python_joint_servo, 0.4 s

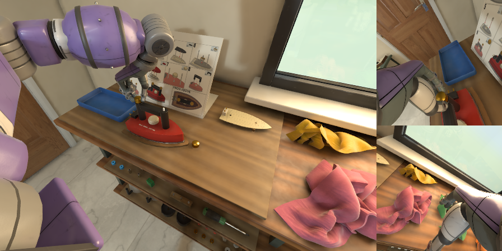R joints 100 61 -46 135 64 -99 61, 462 -202 217, 0 0 -100, 100 0 0, 96, tips 15 -12 123, 21 106 124, 4 106 125, -13 107 122. L joints 142 77 -112 105 69 -115 137, 419 486 148, 1 0 -100, 41 -91 0, 16, tips 16 -29 124, 23 -61 125, 6 -60 126, -10 -43 56. Torso joints 333. Base. Head 41 43. Camera 175 54 458, 55 48 -68, 65 -76 0
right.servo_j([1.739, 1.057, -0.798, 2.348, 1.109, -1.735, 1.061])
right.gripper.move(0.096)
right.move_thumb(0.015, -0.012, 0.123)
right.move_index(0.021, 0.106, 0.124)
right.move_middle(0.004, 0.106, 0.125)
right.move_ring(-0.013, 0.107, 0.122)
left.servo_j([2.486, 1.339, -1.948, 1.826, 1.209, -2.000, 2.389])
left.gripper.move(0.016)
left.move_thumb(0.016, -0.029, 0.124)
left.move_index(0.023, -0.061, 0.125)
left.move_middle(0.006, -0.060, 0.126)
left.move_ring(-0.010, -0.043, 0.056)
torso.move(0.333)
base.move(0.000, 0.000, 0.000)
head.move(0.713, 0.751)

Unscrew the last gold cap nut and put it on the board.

right.servo_j([1.737, 1.056, -0.793, 2.347, 1.109, -1.735, 1.059])
left.servo_j([2.591, 1.263, -2.101, 1.719, 1.353, -2.008, 2.574])
left.gripper.move(0.018)
left.move_thumb(0.016, -0.028, 0.124)
left.move_index(0.023, -0.062, 0.125)
left.move_middle(0.006, -0.062, 0.126)
left.move_ring(-0.010, -0.043, 0.055)
head.move(0.712, 0.751)
